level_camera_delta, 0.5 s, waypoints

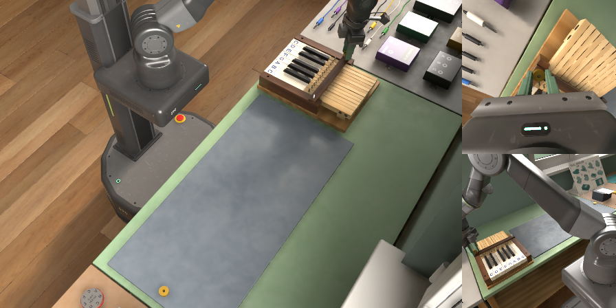R 373 1167 1188, -1 100 -1, 5 -1 -100, 25. Base. Camera 1258, -1 83 56, 100 1 0

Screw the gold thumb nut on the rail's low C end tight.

R502499501500619498475 B500500500
